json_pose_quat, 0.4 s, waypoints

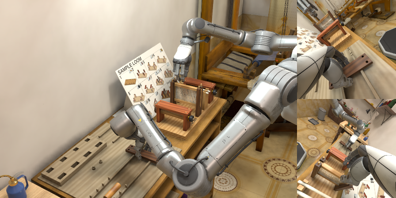R 637 131 972, -2 0 -100, -40 92 1, 33, tips 14 26 135, 26 75 136, 7 75 136, -11 43 71. L 478 477 783, 0 0 -100, -38 93 0, 43, tips 14 -21 134, 25 -80 135, 7 -80 135, -11 -44 71. Base. Camera -424 1069 1678, 71 -49 -51, -58 -82 -2
{"right": {"position": [0.637, 0.131, 0.972], "rotation": [0.009, 0.202, -0.979, -0.001], "gripper": 0.033, "thumb": [0.014, 0.026, 0.135], "index": [0.026, 0.075, 0.136], "middle": [0.007, 0.075, 0.136], "ring": [-0.011, 0.043, 0.071]}, "left": {"position": [0.478, 0.477, 0.783], "rotation": [0.001, 0.193, -0.981, 0.000], "gripper": 0.043, "thumb": [0.014, -0.021, 0.134], "index": [0.025, -0.080, 0.135], "middle": [0.007, -0.080, 0.135], "ring": [-0.011, -0.044, 0.071]}, "base": [0.000, 0.000, 0.000]}

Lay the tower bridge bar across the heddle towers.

{"right": {"position": [0.648, 0.093, 1.000], "thumb": [0.015, 0.026, 0.135], "ring": [-0.011, 0.044, 0.071]}, "left": {"position": [0.478, 0.477, 0.784], "rotation": [0.001, 0.198, -0.980, 0.000], "gripper": 0.022, "thumb": [0.014, -0.025, 0.134], "index": [0.025, -0.076, 0.135], "middle": [0.007, -0.074, 0.135], "ring": [-0.010, -0.044, 0.071]}}
